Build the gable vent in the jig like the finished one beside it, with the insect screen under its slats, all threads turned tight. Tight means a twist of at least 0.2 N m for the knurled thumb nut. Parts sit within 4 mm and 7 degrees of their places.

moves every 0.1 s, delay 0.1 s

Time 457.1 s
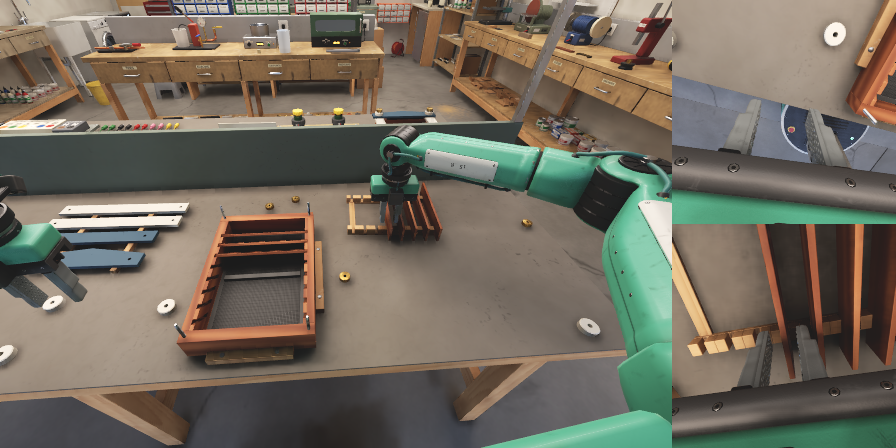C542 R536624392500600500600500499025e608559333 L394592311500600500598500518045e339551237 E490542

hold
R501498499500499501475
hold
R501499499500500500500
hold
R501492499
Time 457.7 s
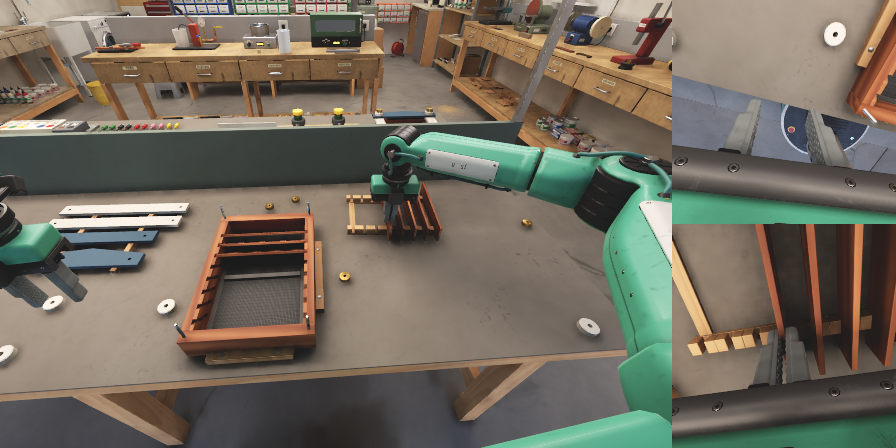C542 R536624392500600500600500500005e608559333 L394592311500600500598500518045e339551237 E490542

R501478499
R498463497501499500500
R493453491501497499500
R485459484504490496500
R476474477508480492500
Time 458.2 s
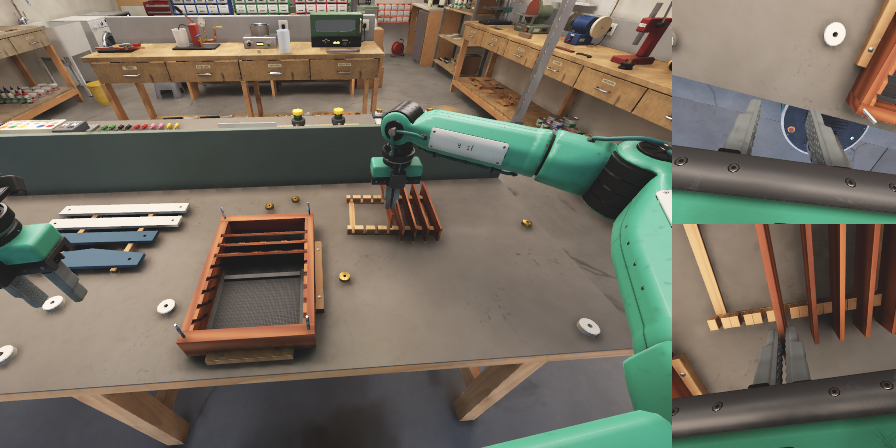C542 R534608390501600501600499503005e608553333 L394592311500600500598500518045e339551237 E490542

R468488471511474490500
R464494468511472489500
R463495466511471489500
R462495465511471489500e474484509
R461495465512471489500e469485510
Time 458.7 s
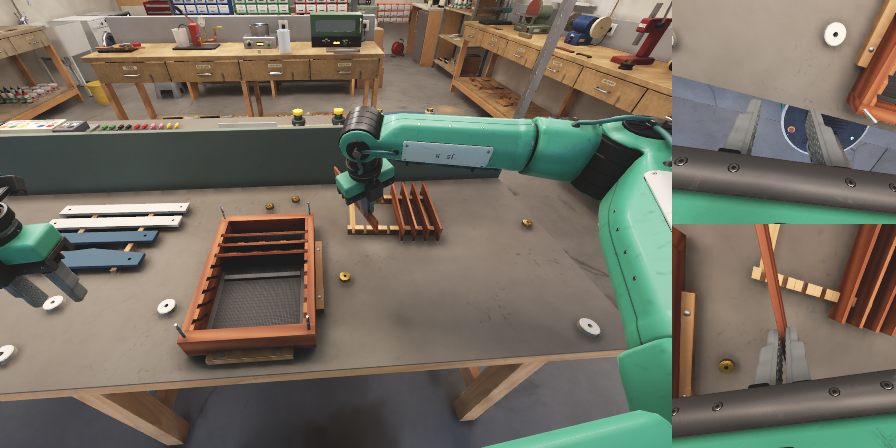C542 R517603374513596525585476546005e601546336 L394592311500600500598500518045e339551237 E490542

R461494466512471489500e465487510
R460494466511472490500e463488509
R460494465511472490500e460485507
R460494465511471489500e458486506
R460493465512471489500e455485504
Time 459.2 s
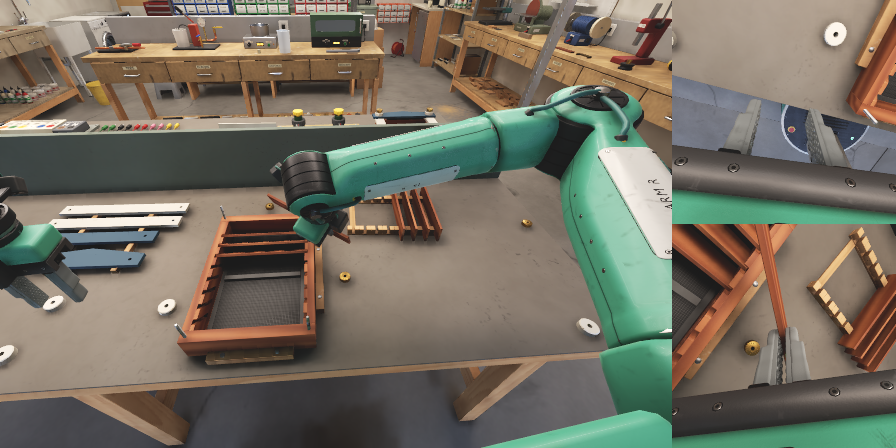C542 R496601357511585551546450574005e583538341 L394592311500600500598500518045e340551237 E490542

R461495466512472489500
R462497467512472490500
R468503473509476491500
R477511482506484495500
R488521493503492498500
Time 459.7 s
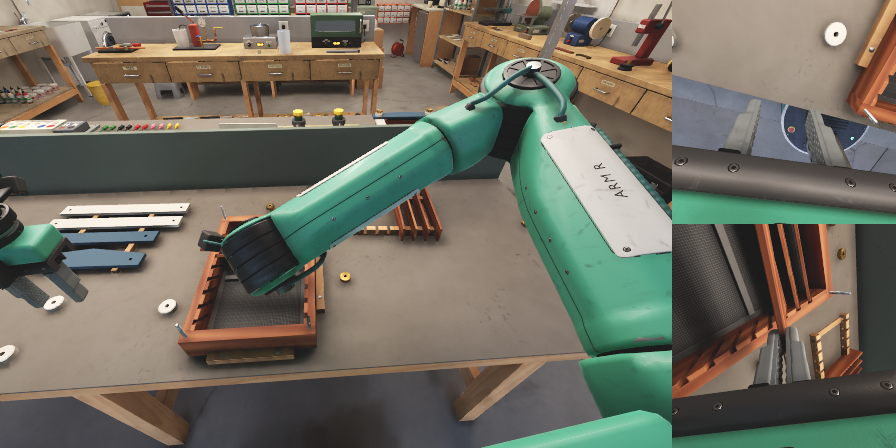C542 R477600341497573569499431573005e560531342 L394592311500600500598500518045e340551238 E490542

R496528501
R500525504
R501513502
hold
hold
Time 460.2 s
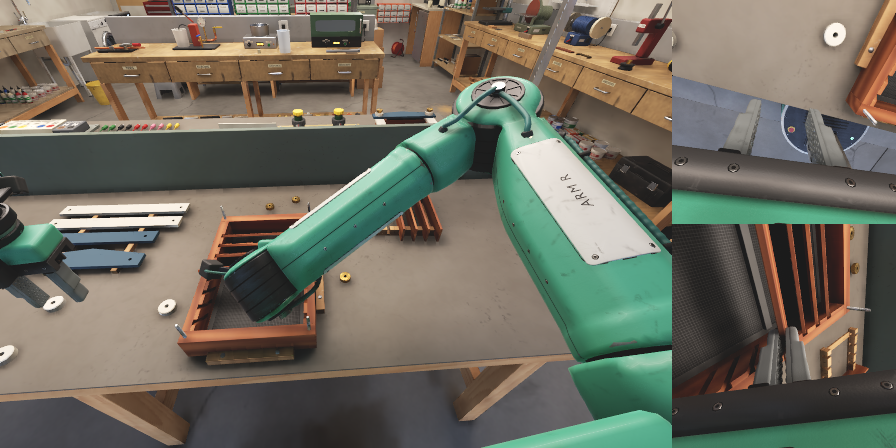C542 R475611341494572570495430571005e554536342 L394592311500600500598500518045e340551237 E490542

hold
R501502505500500501500
R500505510501499502500
R500506509
R501505505500500501500
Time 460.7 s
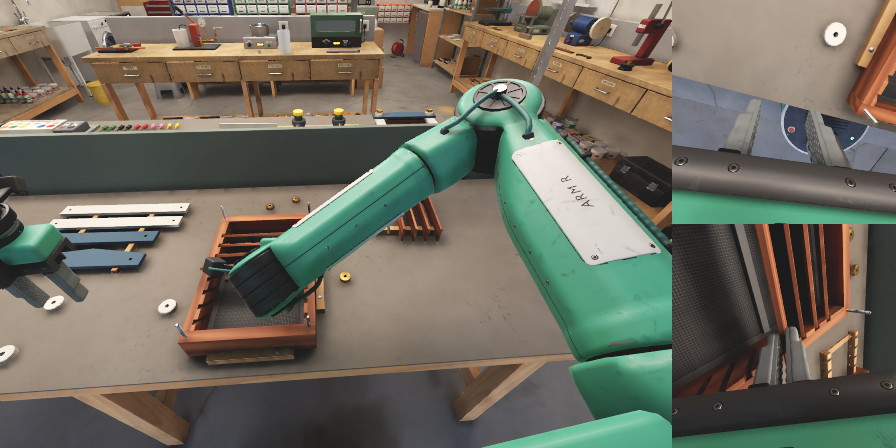C542 R474612344493571570496430571005e555537343 L394592311500600500598500518045e340551237 E490542

R501504501500501502500
R502503499500502502500
R503503500500502502500
R503503502
R502503502500498498500
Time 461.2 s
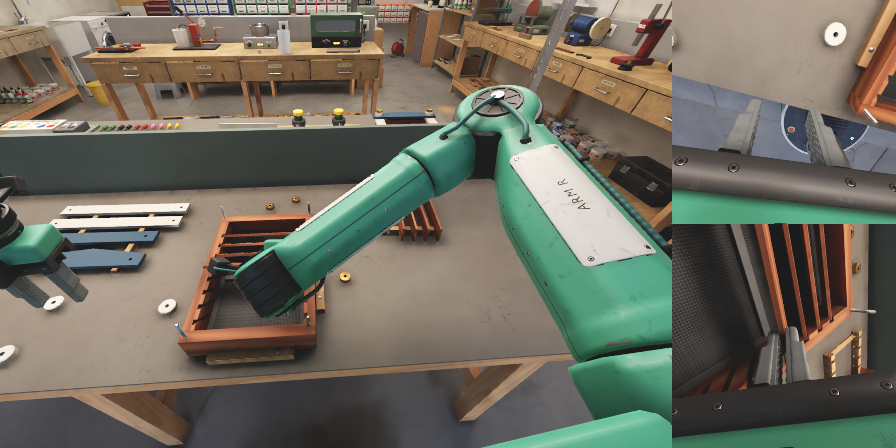C542 R475615345492571570499429571005e556539343 L394592311500600500598500518045e340551237 E490542

R501503501500497495500
R501502501
R501503502500500498500
R500505505499501499500e499507501
R500507507e499509501
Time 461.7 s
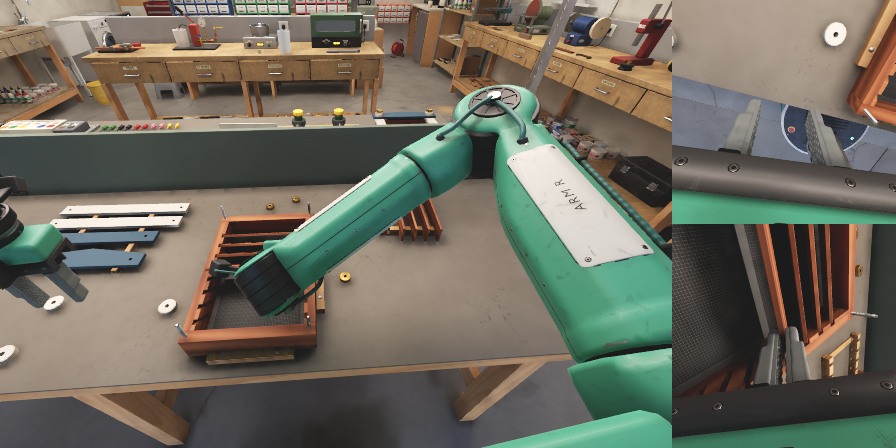C542 R475616347494571570495430571005e555539343 L394592311500600500598500518045e340551237 E490542

R500508509500501500500
R500509510
R500510510
R500510509
R501506506
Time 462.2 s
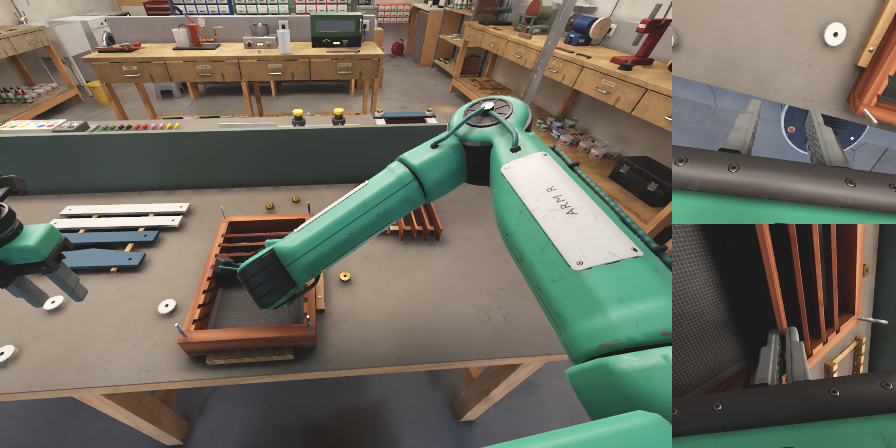C542 R474621352495571570495430571005e555543344 L394592311500600500598500518045e340551237 E490542

R501502501500500500500
R501499499
hold
R501499499500500500510
R501499499500500500508
hold
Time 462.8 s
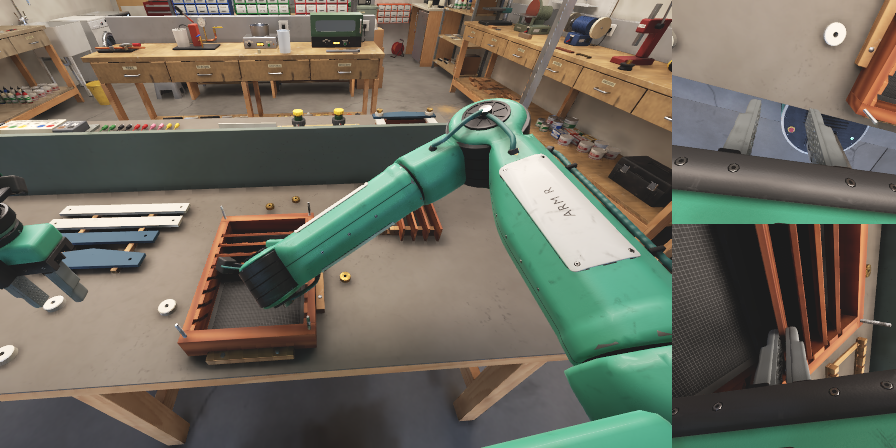C542 R474623353495571570495430571011e555544344 L394592311500600500598500518045e340551237 E490542

hold
R501497497
R502484488
R503469479
R506456481
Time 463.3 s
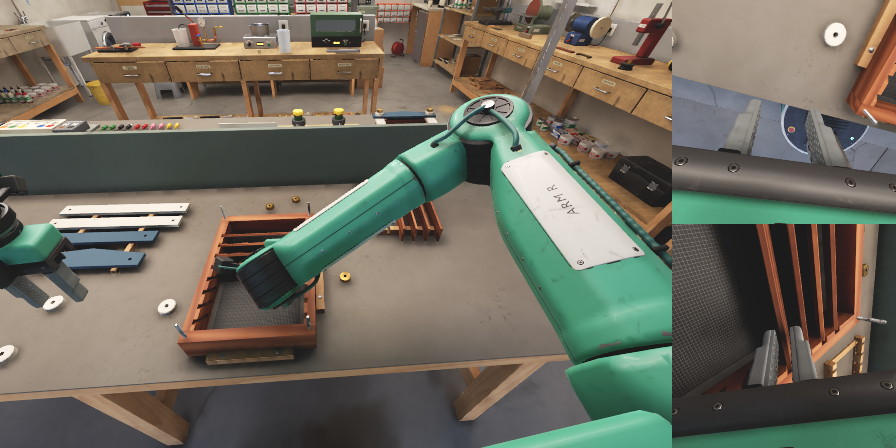C542 R474617349495571570495430571013e555540343 L394592311500600500598500518045e340551237 E490542

R511452490499502501503e516475495
R521463503496511504500
R531479513492521508500
R538490520489526510500
R542493523489527511505
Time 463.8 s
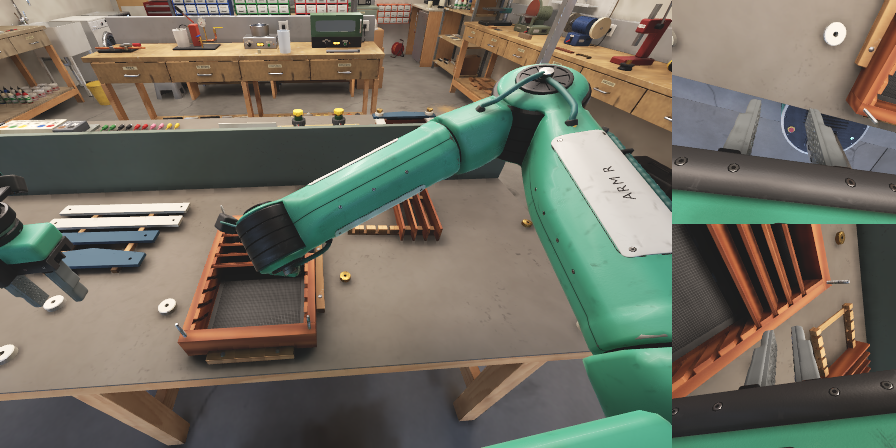C542 R484601350503576564515436575016e565533342 L394592311500600500598500518045e340551238 E490542

R544494524489527511500
R543494524489527510500
R542494524489527510500
R542494524490527510504
R542494523490527510500
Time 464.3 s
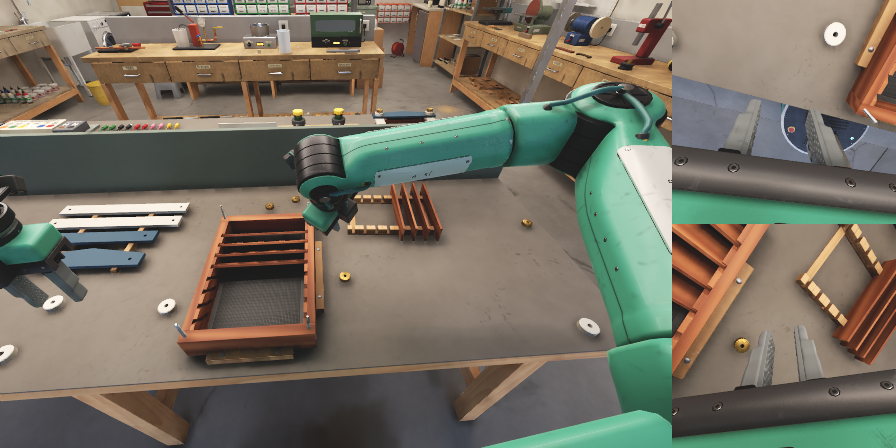C542 R505598363514589543561458567025e587537339 L394592311500600500598500518045e340551237 E490542

R541494523490526510500
R541494523489526510500
R541494523489527510500
R540493523490527510500
R539493523490526510500
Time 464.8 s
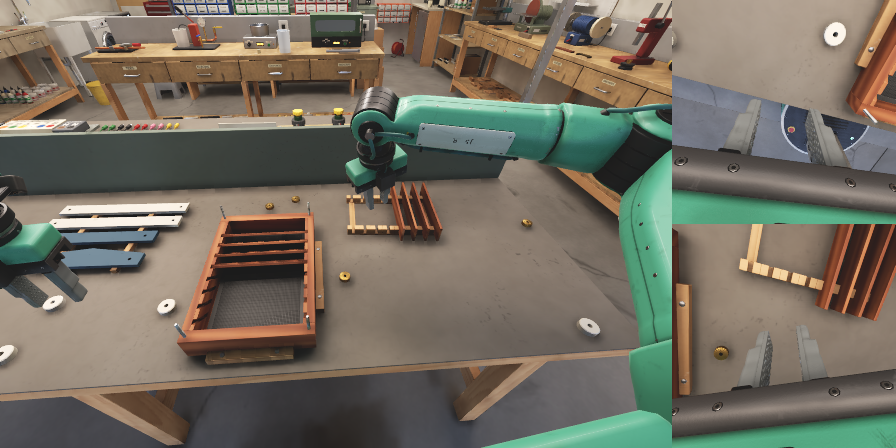C542 R526595375512598517592483535025e605541334 L394592311500600500598500518045e339551237 E490542

R539493523490526511500
R536493522491524510500
R523495514494516506500
hold
hold
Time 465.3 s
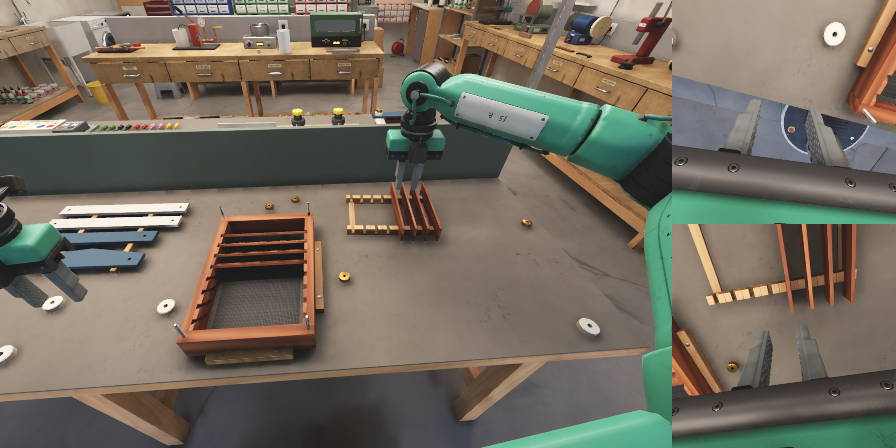C542 R541593386500600500600500499025e614545329 L394592311500600500598500518045e339551237 E490542

hold
hold
R501499499
R503510502
R505531508e499511502
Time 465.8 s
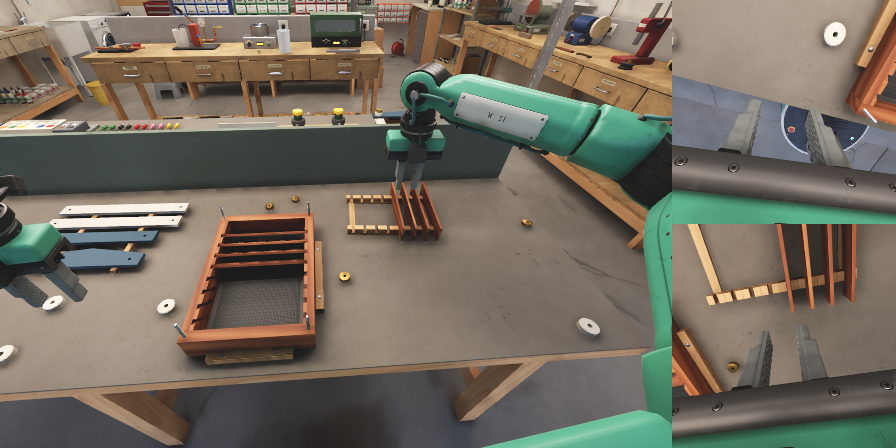C542 R541593386500600500600500499025e614545329 L394592311500600500598500518045e339551237 E490542

R507547513e498517503
R508550514
R506545510
R504539504
R502530500
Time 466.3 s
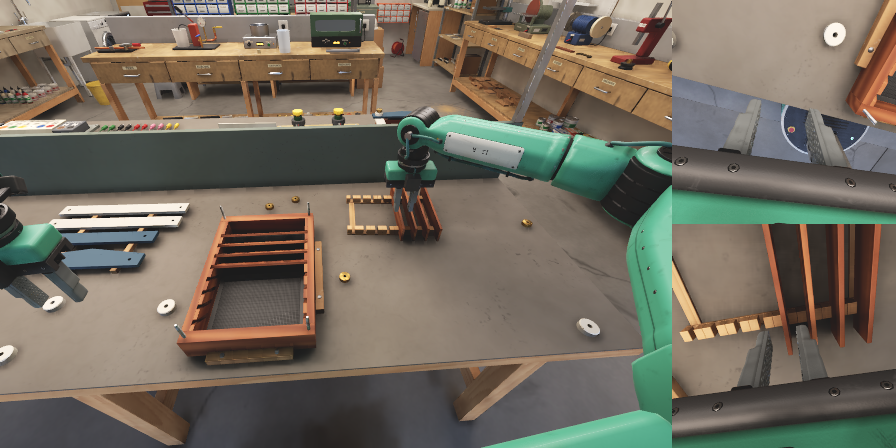C542 R544618391500600500600500499025e613555330 L394592311500600500598500518045e339551237 E490542

R501520499
R500511500
hold
R501500499
hold
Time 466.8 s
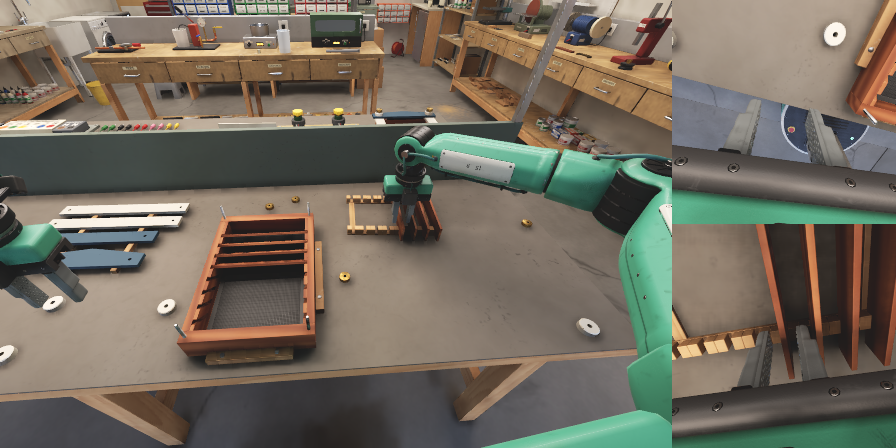C542 R544624391500600500600500499025e613558330 L394592311500600500598500518045e339551237 E490542

hold
R501499499500500500475
hold
hold
hold
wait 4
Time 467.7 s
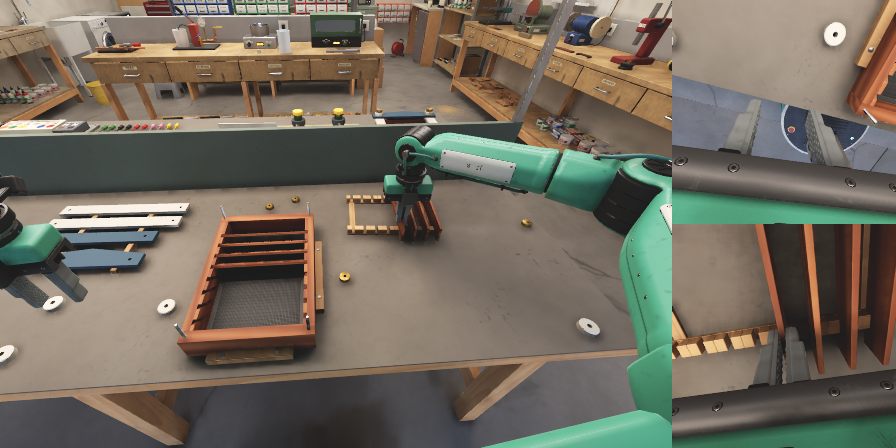C542 R544624391500600500600500499005e613558330 L394592311500600500598500518045e339551237 E490542

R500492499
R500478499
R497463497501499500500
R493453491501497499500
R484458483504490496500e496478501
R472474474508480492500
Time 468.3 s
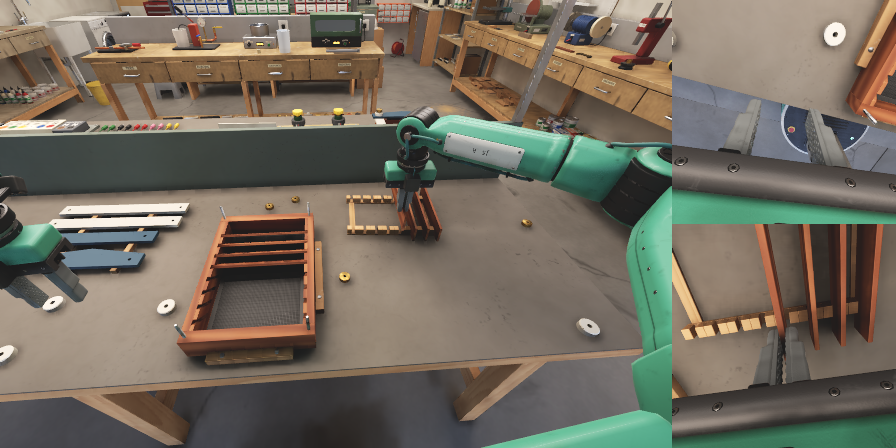C542 R542608389501600502600499503005e613550330 L394592311500600500598500518045e339551237 E490542

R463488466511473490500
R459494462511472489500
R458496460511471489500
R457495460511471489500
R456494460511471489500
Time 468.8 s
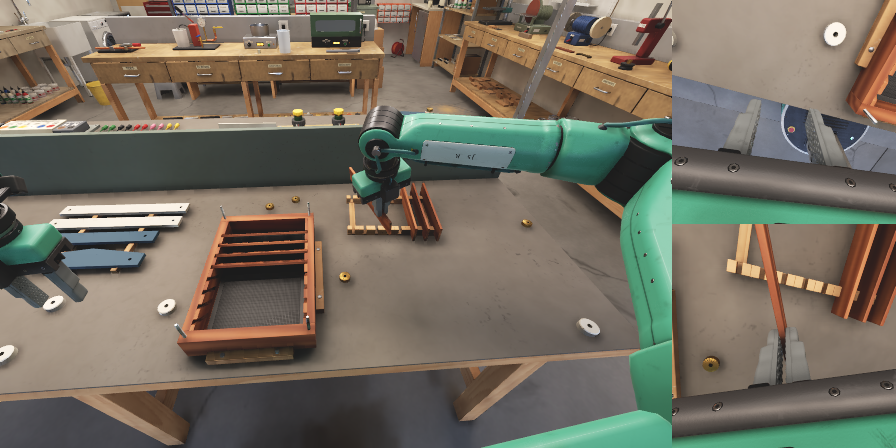C542 R525603374513597522588479542005e606545333 L394592311500600500598500518045e339551237 E490542

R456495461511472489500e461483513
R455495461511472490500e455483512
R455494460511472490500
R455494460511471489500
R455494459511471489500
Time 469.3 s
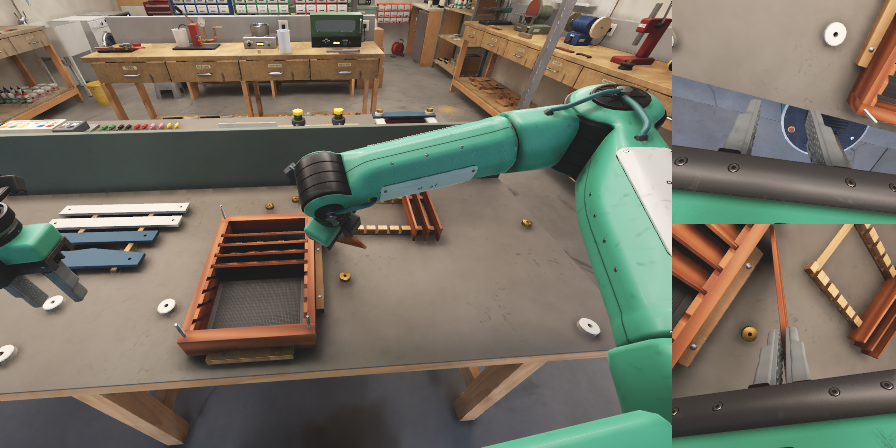C542 R502601353512586549551452572005e585537340 L394592311500600500598500518045e340551237 E490542

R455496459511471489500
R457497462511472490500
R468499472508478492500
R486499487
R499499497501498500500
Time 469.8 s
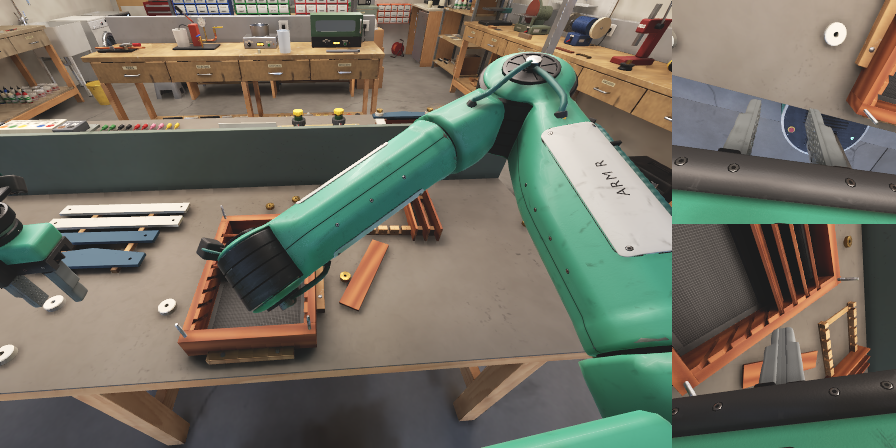C542 R480599335499574568503432574000e557529341 L394592311500600500598500518045e340551238 E490542

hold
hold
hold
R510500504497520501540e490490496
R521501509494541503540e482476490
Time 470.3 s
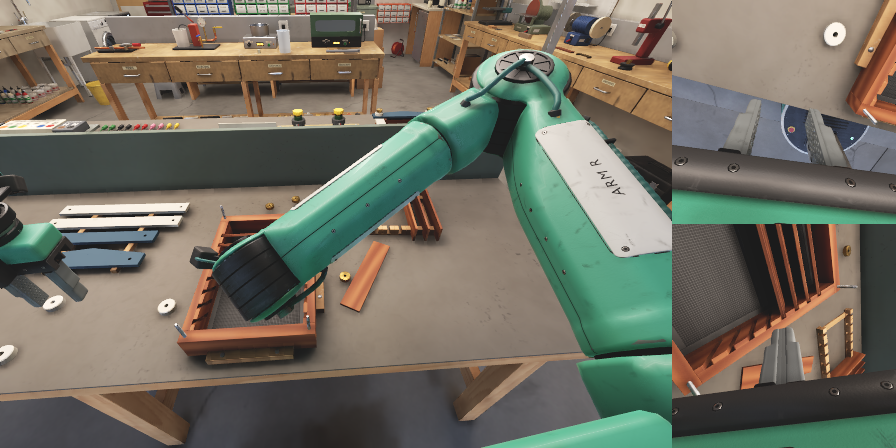C542 R479599334498573568501432573000e556529341 L394592311500600500598500518045e340551237 E490542

R526500511493551503540e482469487
R525499509493551504532e490479491
R524499508495551506500e496486494
R521501506496551507500e504497499
R519501506497551508500e512507504
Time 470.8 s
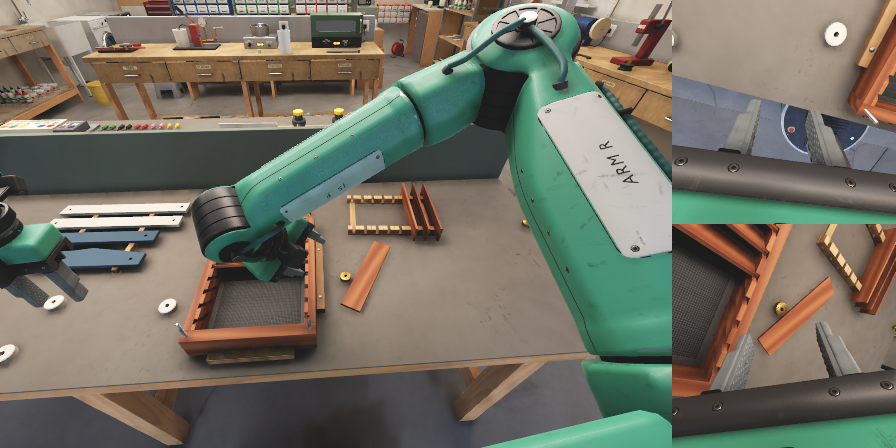C542 R490600339541581542561441553062e550518336 L394592311500600500598500518045e340551238 E490542

R518501506498550508500e519512507
R518500506499550508500e524512507
R516501506499550508500e528511505
R515500507501550508500e531509503
R514500509503551507500e533506501
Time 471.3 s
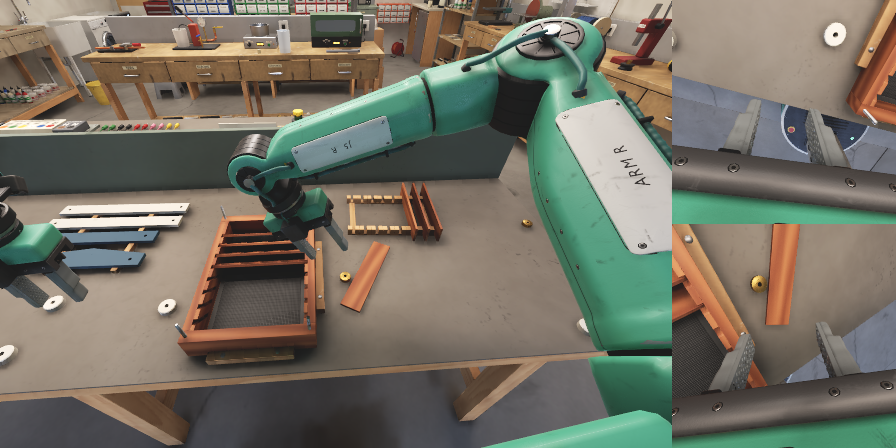C542 R499600342547588494586453481062e561521338 L394592311500600500598500518045e340551237 E490542

R513500510505551507500e535503499
R513500510507550506500e538506498
R513500511507550505500
R512500512507551505500
R512500514507551504500
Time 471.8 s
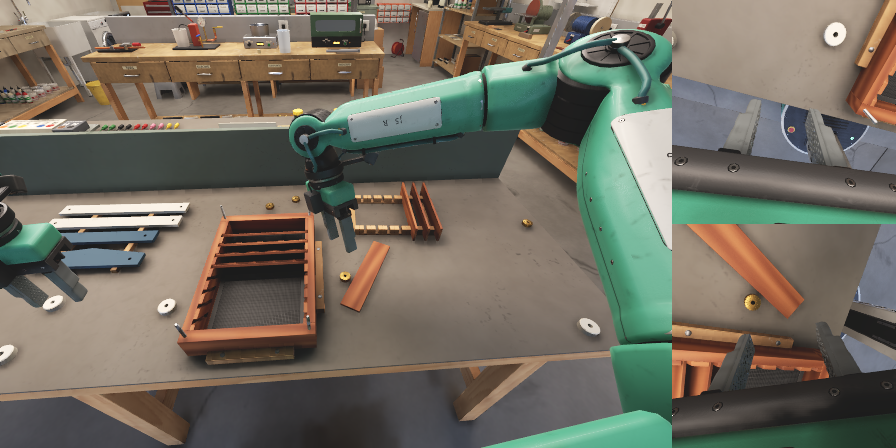C542 R505600348519594471539465415062e580524337 L394592311500600500598500518045e340551237 E490542

R513499515508550502500e531492488
R514499515508551499500e525487487
R515499515507551498500e519485487
R515500516507551497500
R516500516507550496500
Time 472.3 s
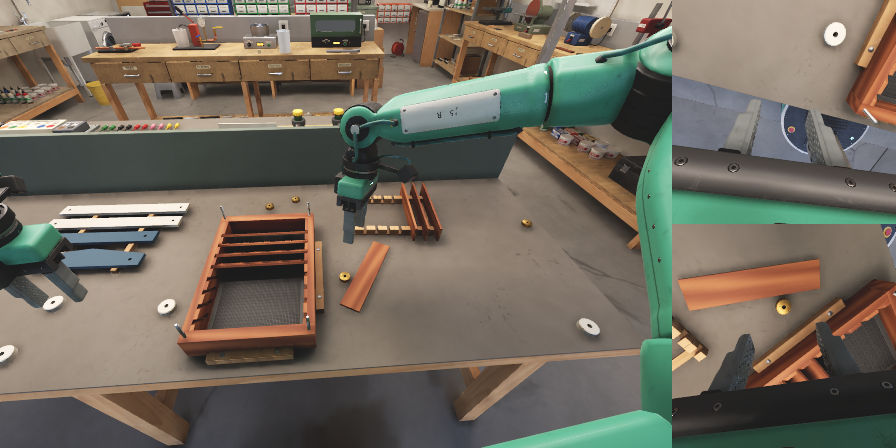C542 R511601356493598479454478414062e596519331 L394592311500600500598500518045e339551237 E490542

R515500515507549496500e510491491
R515501514506546496500e508497494
R515503512503541496500e506500497
R514504511501536496500e502504501
R513505510501533495500e501508504
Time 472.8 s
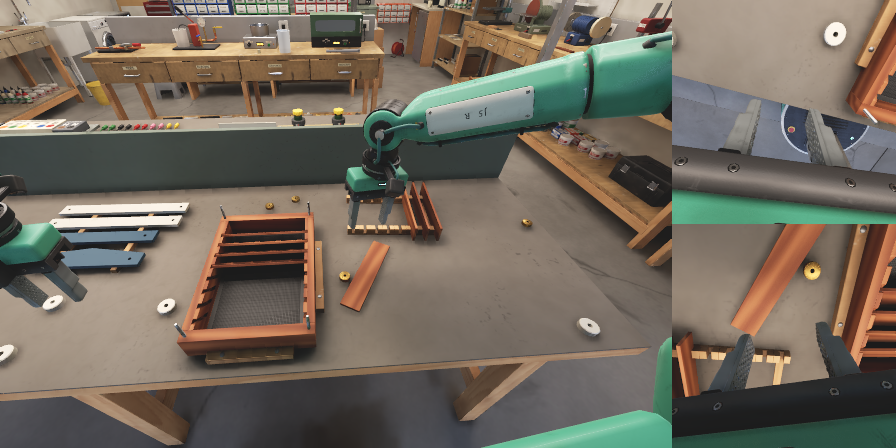C542 R518602364491600497403490476062e601514326 L394592311500600500598500518045e339551237 E490542

R512505509501532495500e498506504
R512505508500533495500e499509505
R511505507500530496500e498507504
R508504504500519498500e498504503
hold
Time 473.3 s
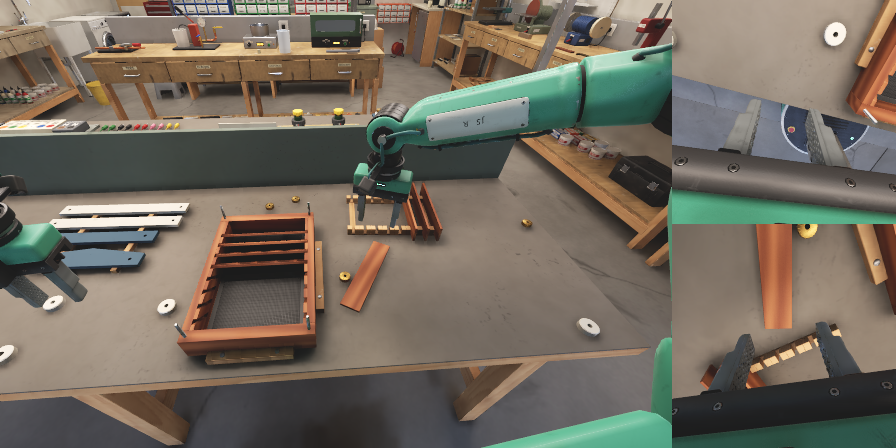C542 R524605369499600500406499534062e602518328 L394592311500600500598500518045e339551237 E490542

hold
hold
R501526495500502499500e498516508
R502553491501504499500e500534514
R502563491
